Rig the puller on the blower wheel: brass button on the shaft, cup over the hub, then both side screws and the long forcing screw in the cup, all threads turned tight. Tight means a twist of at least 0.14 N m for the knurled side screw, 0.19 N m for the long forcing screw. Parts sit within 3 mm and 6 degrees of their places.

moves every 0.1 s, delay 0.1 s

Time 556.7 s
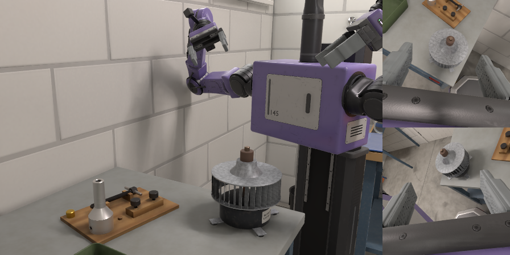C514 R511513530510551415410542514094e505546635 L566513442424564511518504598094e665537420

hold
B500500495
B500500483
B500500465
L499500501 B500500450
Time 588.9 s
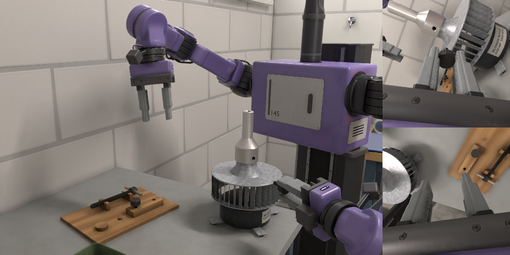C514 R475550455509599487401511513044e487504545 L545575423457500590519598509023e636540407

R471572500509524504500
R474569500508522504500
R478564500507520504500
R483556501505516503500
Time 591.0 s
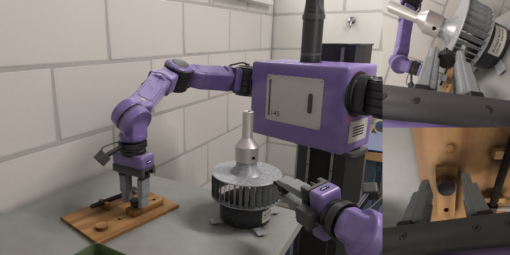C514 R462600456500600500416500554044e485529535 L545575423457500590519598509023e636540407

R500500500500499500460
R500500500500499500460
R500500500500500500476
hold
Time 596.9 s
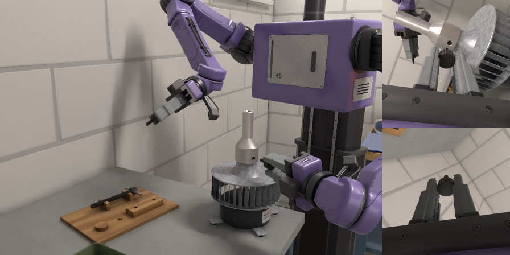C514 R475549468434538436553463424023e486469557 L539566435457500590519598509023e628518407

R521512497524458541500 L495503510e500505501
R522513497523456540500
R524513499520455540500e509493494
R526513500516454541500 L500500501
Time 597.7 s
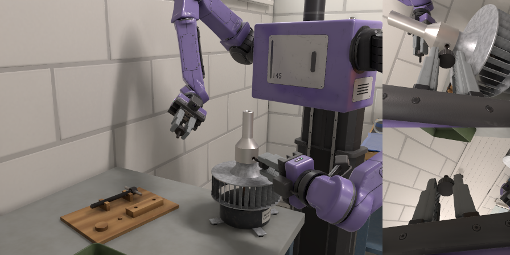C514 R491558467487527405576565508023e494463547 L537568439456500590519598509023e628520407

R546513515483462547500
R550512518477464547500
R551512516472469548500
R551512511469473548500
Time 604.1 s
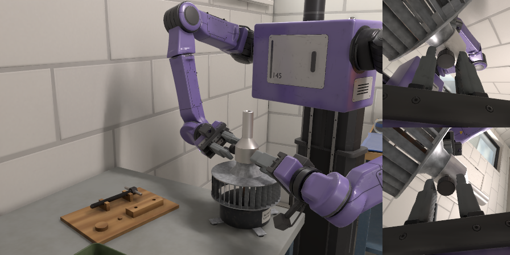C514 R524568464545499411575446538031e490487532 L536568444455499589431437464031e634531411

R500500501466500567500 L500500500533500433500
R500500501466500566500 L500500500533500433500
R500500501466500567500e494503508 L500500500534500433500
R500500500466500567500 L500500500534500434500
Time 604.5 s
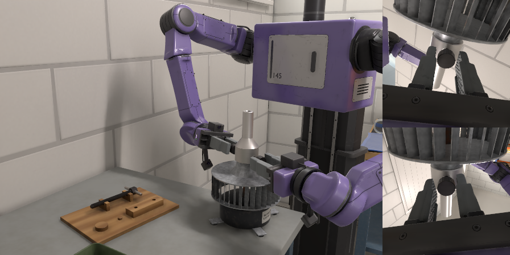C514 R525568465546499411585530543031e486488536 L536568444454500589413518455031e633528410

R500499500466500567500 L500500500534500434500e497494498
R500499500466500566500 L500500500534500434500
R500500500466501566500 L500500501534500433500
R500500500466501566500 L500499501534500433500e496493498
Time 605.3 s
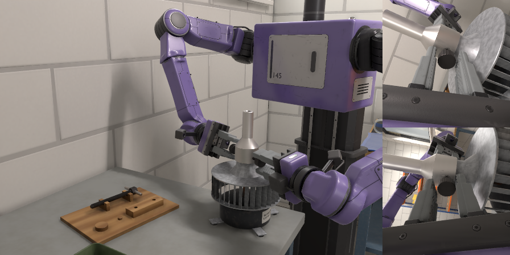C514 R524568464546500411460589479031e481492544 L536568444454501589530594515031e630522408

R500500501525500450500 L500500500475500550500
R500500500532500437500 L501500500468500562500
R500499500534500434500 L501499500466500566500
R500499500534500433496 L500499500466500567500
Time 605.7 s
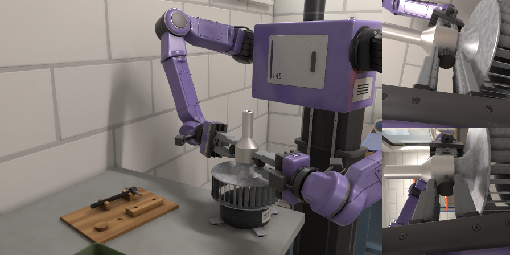C514 R524568464546500411494600497024e482491542 L535568444454500589495600498024e631524409

R500499500534500433500 L500499500466500567496e505513504
R500499500534500433500 L500500500466500567500
R500499500533500433500 L500500500466500567500
R500499500533500433500 L501500500466500567500
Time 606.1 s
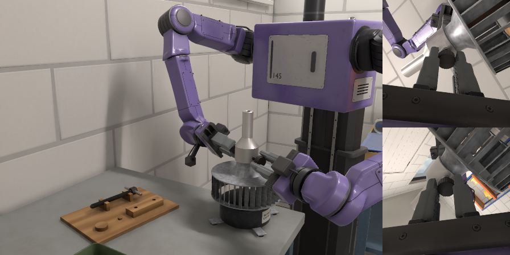C514 R524568464546500411564569533024e485489537 L535568444454500589429560463024e633528410

R500499500533500433500 L501500500466500566500
R500500500534500433500 L500500500466500566500
R500499500534500433500 L501499500466500566500
R500499500534500433500 L500499500466500567500e504511505
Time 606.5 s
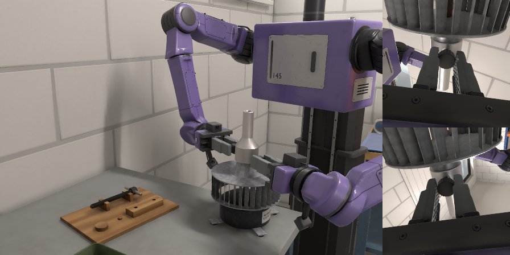C514 R525568464546500411588489545024e488487534 L535568444454500589414477455024e634531411

R499500500534500434500 L500499500466500567500
R499500500534500434500 L500500500466501567500
R499500500534500433500 L500500500466501567500
R499500500534500433500 L500500500466500567500
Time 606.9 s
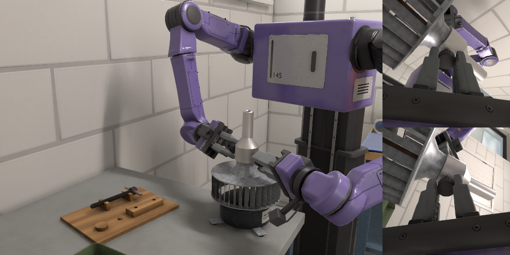C514 R525568464545500411550417525024e492486530 L536568444454500589460411480024e635534412

R499500500534500433500 L500500500466500567500
R499500500534501433500 L500500500467500567500
R500500500534501433500 L500499500467500567500
R500500500534501433500e511499490 L500499500467500567500e503512506
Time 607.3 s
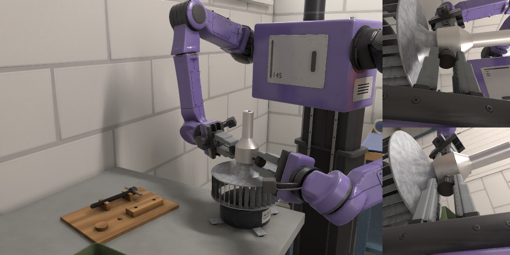C514 R525568464546501411475404486024e495485527 L536568444455501589536408519024e636537414

R500500500533500433500 L500499500467500567500
R500500500533500434500 L500499500466500567500
R500500500534500434500 L500500500466501567500
R500500500532500437500 L500500500468501563500
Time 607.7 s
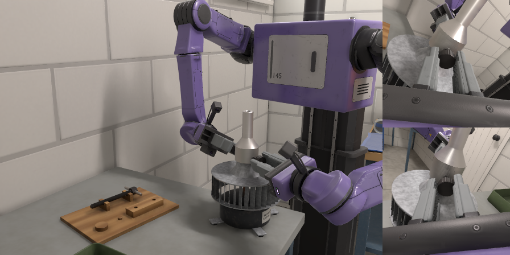C514 R525568464546500411419460458024e498484524 L535568444454501589585472544024e637540415

R500500500523500455500 L500500500477500545500
R500500500513500475500 L500500500488500524500
hold
hold
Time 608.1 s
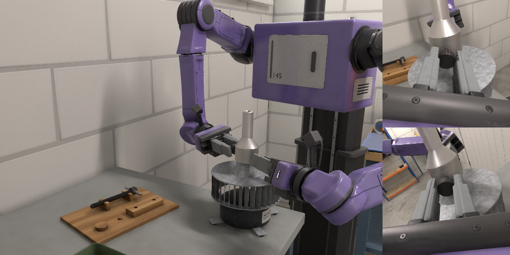C514 R525568464546500411414524455024e500484522 L535568444454501589583536543024e638543417

hold
hold
R500500500489501522510 L500499500511500479510
R500500500478501544507 L500499500522500457507
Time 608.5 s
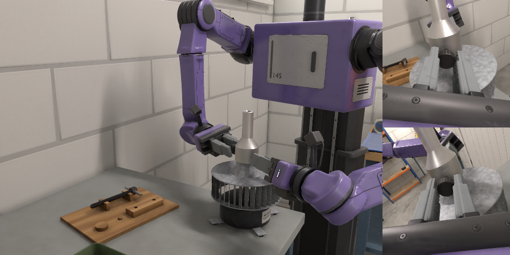C514 R525568464546500411414525455027e501484522 L535568444454501589583537542024e638543417

R500500501469500560500 L500499500531500440500
R500500501467500565500e492501507 L500500500533500435500
R500500501466499566500 L500500500533500434500
R500499500466500567500 L500500500534500434500
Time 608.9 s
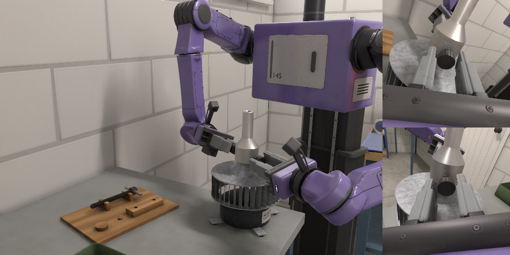C514 R525568464545501411422453460031e498484524 L535568444455500589583464542031e637540415

R500499500466500567500 L501500500534500434500e498494497
R500499500466500567500 L500500500534500433500
R500500500466500567500 L500500500534500433500
R499500500466500567500 L500500500533500433500
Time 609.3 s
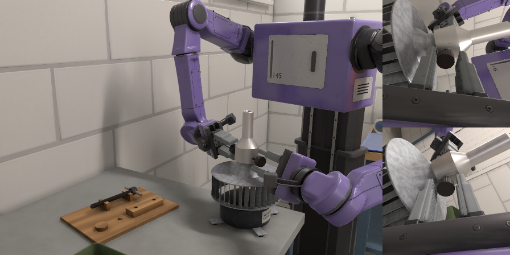C514 R525568464545500411482402491031e495485527 L535568444455500589529405514031e636538414

R500500500466500566500 L500500500533500434500
R500500500466500566500 L500500500534500434500
R500500501466500567500 L500500501534500434500
R500500501466500567500e493502508 L500500500534500433500
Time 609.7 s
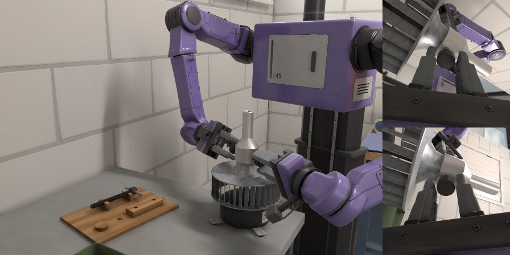C514 R525568464545499411555422529031e491486530 L535568444454499589454414476031e635534412

R500499500466500567500 L500500500534500433500
R500500500467500567500 L500500500534500433500
R500500500466500567500 L500500500534500434500e498493497
R500500500466500567500 L500500500534501434500
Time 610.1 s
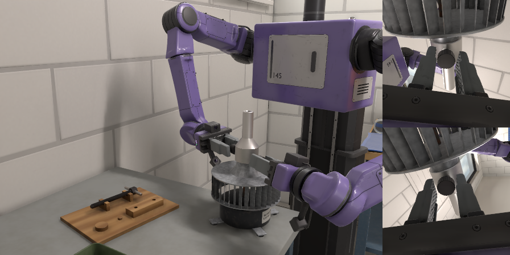C514 R524568464546500411589498546031e489487533 L535568444454499589412485454031e634531411

R500500500466500566500 L500499500534501434500
R500500500466500566500 L500499500534500434500
R500500501466500566500 L500500500533500434500
R500500501466500567500 L500500501533500434500
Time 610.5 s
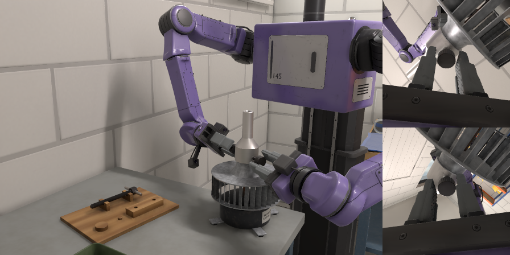C514 R525568464546500411558575530031e486489537 L535568444454499589433566465031e633528410

R500500501466501567500 L500500501534500433500e497493498
R500500500466500567500 L500500501534500433500
R500500500466500566500 L500500500534500433500
R500500500470500559500 L500500500530500441500
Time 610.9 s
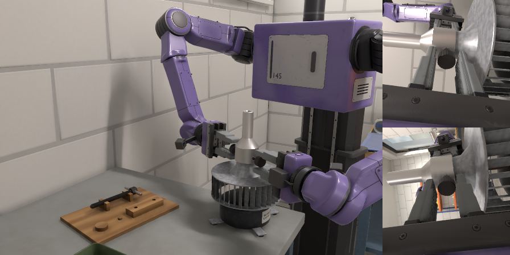C514 R525568464546500411486599493031e482491542 L535568444454500589502600501031e632525409

R500500500488500523500 L500500500512500477500
R500499500509500482490 L500500500491500519490
R500500500525500451500 L500500500475500550500
R500499500531500438500 L501500500468500562500
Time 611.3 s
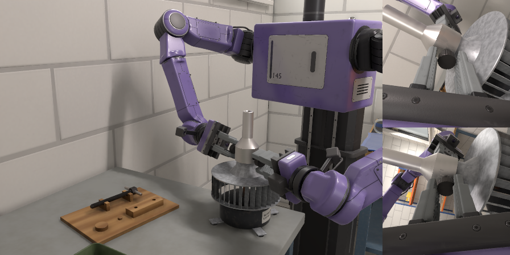C514 R525568464546500411467593483024e481492544 L535568444454500589521597511024e631523408

R500499500533500434500 L500499500466500566500
R500499500534500433496 L500499500466500567500
R500499500534500433500 L500500500466500567496
R500499500534500433500 L501500500466500567500e505512504
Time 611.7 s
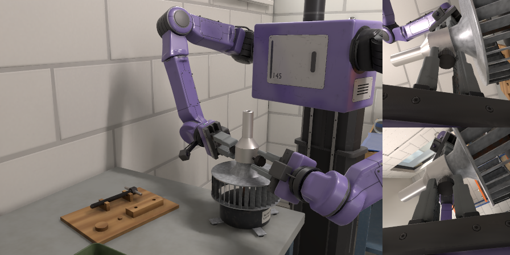C514 R525568464546500411541589521024e484490540 L535568444454500589449582473024e632526409

R500499500534500433500 L501500500466500566500
R500499500533500433500 L501500500466500566500
R500499500533500433500 L501500500466500567500
R500500500533500433500 L500500500466500567500
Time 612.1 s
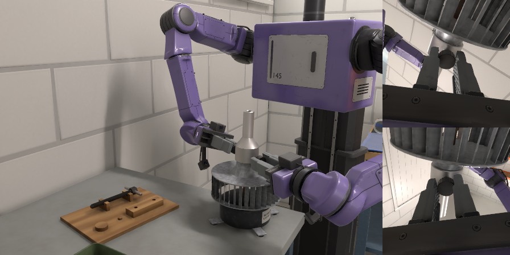C514 R525568464546500411587522545024e487488536 L535568444454500589411508454024e634530410

R499500500534500433500 L500500500466500567500
R500500500534500433500 L500499500466500567500e504511505
R500499500534500433500 L500499500466500567500
R500500500534500433500e512495487 L500499500466500567500
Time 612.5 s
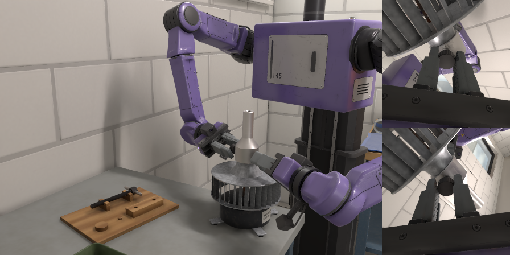C514 R525568464545500411570439536024e490487532 L535568444454500589438428468024e635533412

R500500500534500434500 L500499500466500566500
R500500500534500434500 L500500500466500566500
R500500500534500433500 L500500500466500567500
R500500500534500433500 L500500500466501567500
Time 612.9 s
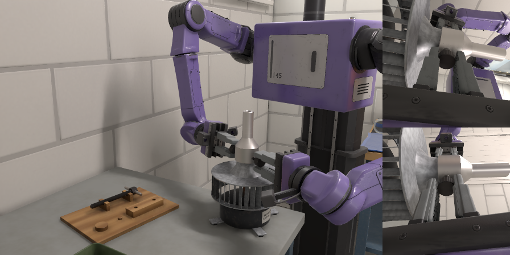C514 R525568464545501411504400501024e494485528 L535568444454501589509400505024e636536413

R500499499533500433500 L500499500467501567500
R500500499533500433500 L500499500467501567500
R500500499534500433500 L501499500467500567500e503512506
R500500500534500433500 L501500500467500567500
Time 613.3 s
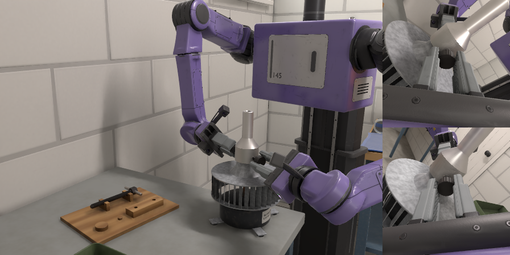C514 R525568464546501411434433466024e497484525 L535568444455501589574444538024e637538414

R500500500534500433500 L500500500467500567500
R500500500530501440500 L500500500470501560500
R500500500512501477500 L500499500488500524500
R500500500491500518510 L500499500509500482510
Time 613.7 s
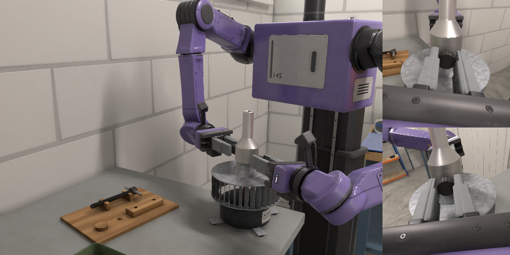C514 R525568464546500411411508454024e500484522 L535568444454501589587522544024e638542416

R499500500475500550507e496500504 L500499500525500451507
R499500500468500562500 L500500500532500437500
R499500500466500566500 L500501500534500434500
R499500500466500566500 L500500500534500433500
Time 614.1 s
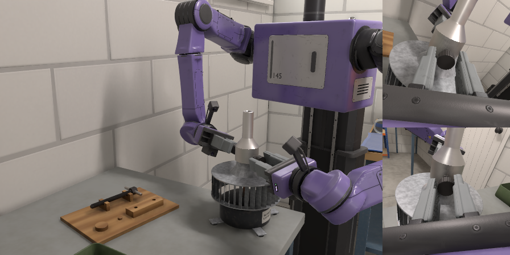C514 R525568464546500411422452459024e499484523 L535568444455500589583465543031e637540415

R500500500466501567500 L500500500534500433500
R500499500466500567500 L500500500534500433500
R501499500466500567500 L501500500534500434500e498494497
R500499500466500567500 L500500500534500434500
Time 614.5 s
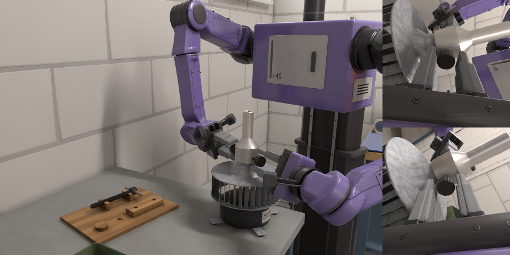C514 R525568464545500411482402491031e495485526 L535568444455500589530406515031e636537413

R500500500466500566500 L500500500534500433500
R500500500466500566500 L500500500534500433500
R500500501466500567500 L500500500534500433500
R500500501466500567500 L500499500534500434500
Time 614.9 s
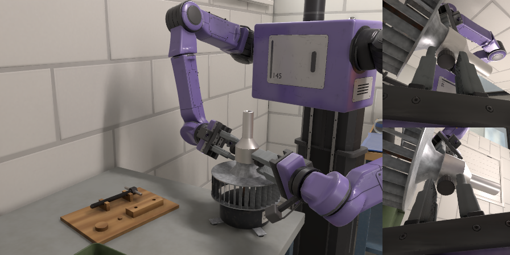C514 R525568464545500411555422528031e492486530 L535568444454499589455414476031e635535412

R500500500466500567500e493502508 L500499500533501434500
R500500500466500567500 L500500500534501434500
R500500500466500567500 L500500500534500433500
R500500500466500567500 L500500500534500433500e497493497
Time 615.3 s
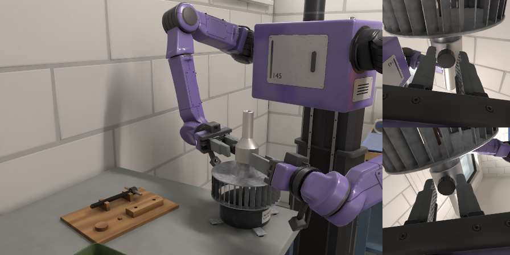C514 R525568464546499411589498546031e489487533 L535568444454499589412484455031e634531411

R500500500466500566500 L500499500534500433500
R500500501466500566500 L500500500534500433500
R500500501466500566500 L500500500534500433500
R500499500466500567500 L500500500534500434500
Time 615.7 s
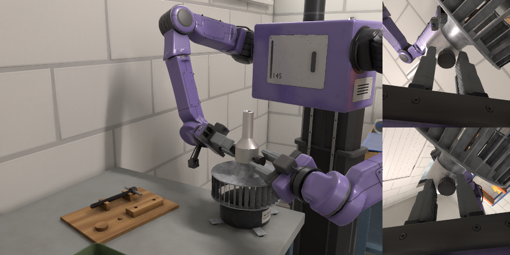C514 R525568464546500411558575530031e486489537 L535568444454500589433566465031e633528410

R500500500466501567500 L500500501534501434500
R500500500466500567500 L500500501534501434500e496492498
R500500500466500566500 L500500500534500433500
R500500500468500563500 L500500500532500437500
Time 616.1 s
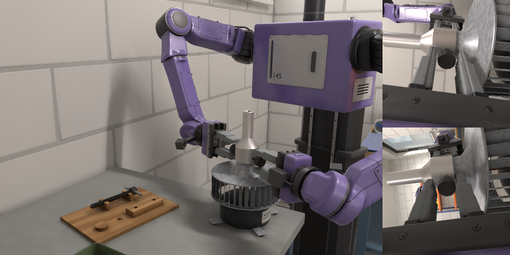C514 R525568464546500411486599493031e483491541 L535568444454500589502600501031e631524409

R500500500477500545500 L500500500523500455500
R500500501487500524500
hold
R500500500499500502500 L500500500501500498500
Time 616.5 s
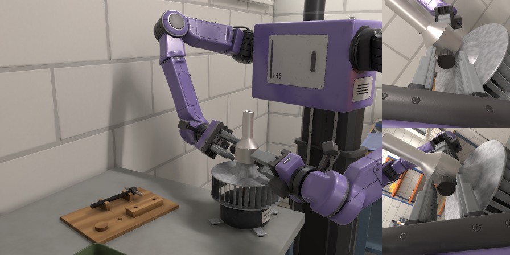C514 R525568464546500411442576470031e480492545 L535568444454500589548584524031e630522408

hold
hold
hold
R500499500511500478490 L500499500489500522490
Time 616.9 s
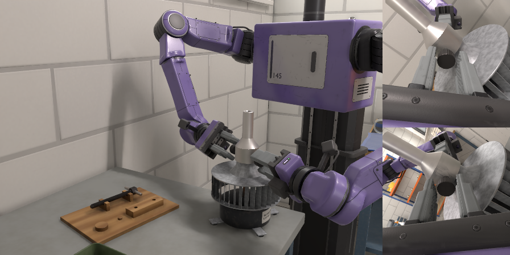C514 R525568464546500411441575470031e480492545 L535568444454500589549584525031e630522408

R500499500522500457500 L500499500478500543500
R500500500530500440500 L500500500469500560500
R501499500533500435500 L500500500467500565500
R501499500534500434496 L500500500466500567496
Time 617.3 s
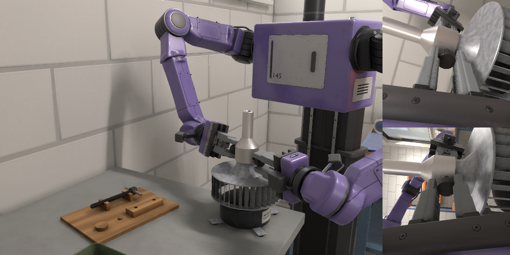C514 R525568464546500411484598492024e482491543 L535568444454500589504600501024e631524408

R501499500534500433500 L500499500466500567500e506512504
R500499500533500433500 L500499500466499567500
R500499500533500433500 L500500500466499566500
R500499500533500433500 L500500500466499567500
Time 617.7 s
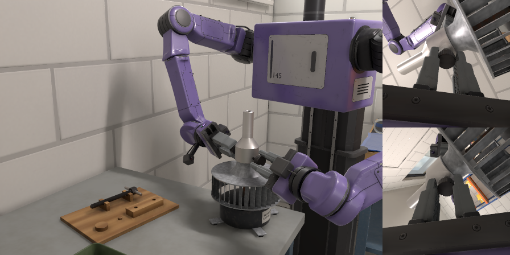C514 R525568464546500411557577529024e485489538 L535568444454500589434567466024e633527409

R500499500534500433500e511495486 L500500500466500567500
R500499500534500433500 L500500500466500567500
R500499500534500433500 L500500500466500566500
R500500500534500433500 L500500500466500566500
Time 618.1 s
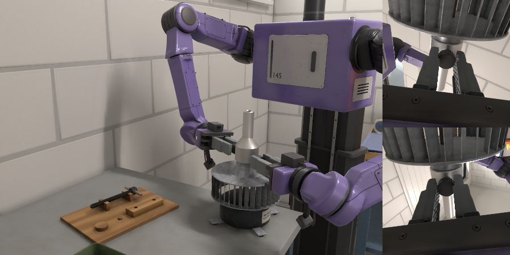C514 R525568464546500411589500546024e488487534 L535568444454499589412486455024e634530411

R500500499533500433500 L500500500466500567500e506511505
R499500499533500433500 L500500500466500567500
R499499499534500433500 L500500500466500567500
R499499499534500433500 L500499500466500567500
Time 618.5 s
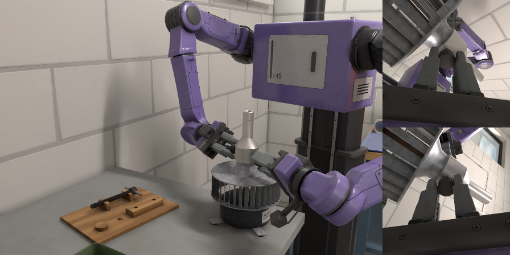C514 R525568464545500411557423529024e491486530 L535568444455500589453415476024e635534412

R499499499534500433500 L500499500466500567500
R499500499533501433500 L500500500466500567500
R499500499534501433500 L500500500467501567500
R500500499534501433500 L500500500467501567500
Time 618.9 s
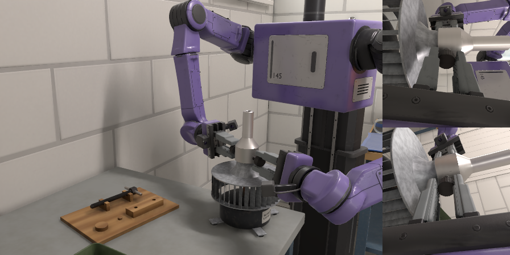C514 R525568464545500411484402492024e494485527 L535568444454501589528405515024e636537413

R500500499534500433500e511498490 L500500500467501566500
R500500499533500433500 L500499500467500567500
R500500500533500433500 L500499500467500567500e503512507
R500500500534500433500 L500499500467500567500
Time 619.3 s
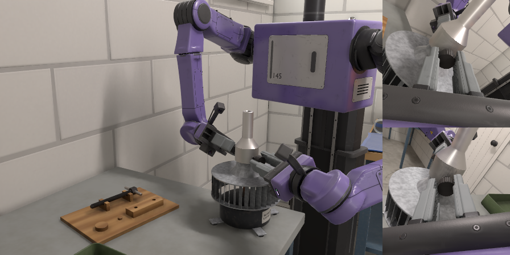C514 R525568464546501411423451460024e498484524 L535568444454501589583463543024e637539415

R500500500531500441500 L500500500470500560500
R500500500512500477500 L500500500488500524500
R500500500491501518510 L500500500509500482510
R500500500474501549507 L500500500525500450507
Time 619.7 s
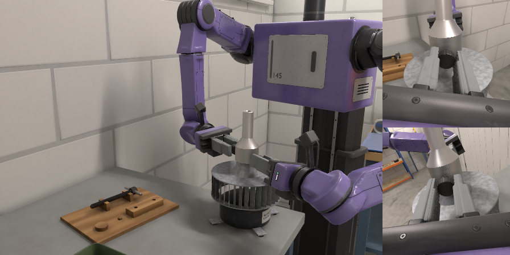C514 R525568464546501411412507454024e500484522 L535568444454501589587522545024e638543417

R500500500468500562500 L500500500532500437500
R500500500466500566500 L500500500534500434500
R500500500466500567500e493501507 L500500500534500434500
R500500500466500567500 L500499500534500434500
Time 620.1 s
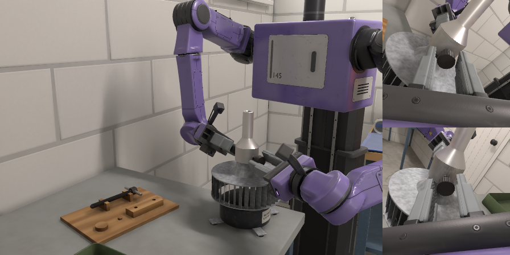C514 R525568464545500411433435466031e497485524 L535568444455500589575446538031e637540415

R500500500466500567500 L500499500534500433500
R500499500466500567500 L500499500534500433500
R500500501466500567500 L500500500534500433500
R500500501466500567500 L500500500534500433500e498493497
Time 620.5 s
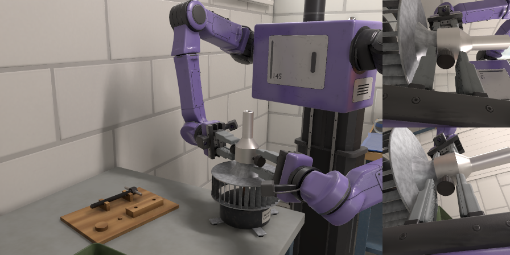C514 R525568464545500411502400501031e495485527 L535568444455500589511401505031e636537413

R500500500466500566500 L500500500534500433500
R500500500466500566500 L500500500533500434500
R500500500466500567500 L500500500533500434500
R500499500466500567500 L500500500534500434500
